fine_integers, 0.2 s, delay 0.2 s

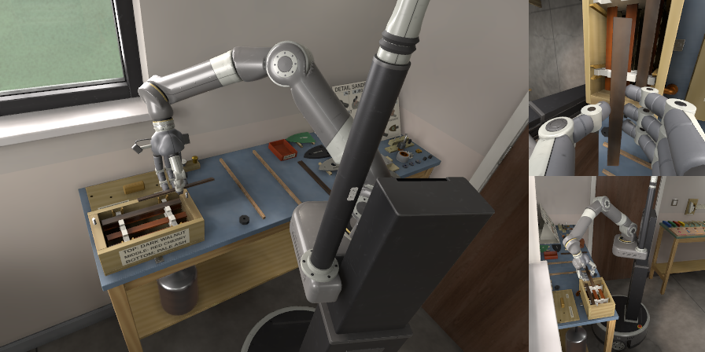R 296 509 161, -40 -17 -90, 83 36 -43, 18, tips 0 -22 176, 30 20 178, 0 20 178, -30 19 178. Base. Camera -500 416 866, 75 -17 -63, -13 -99 11
29577,50862,16087,-15615,-23749,5357,1780,0,-2156,17564,3035,1969,17828,0,1954,17812,-3034,1914,17798,0,0,0

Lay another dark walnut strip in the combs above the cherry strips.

22387,56991,17037,-15182,-23003,6393,281,0,-1389,17315,3034,1579,17686,0,1553,17701,-3034,1459,17636,0,1,1
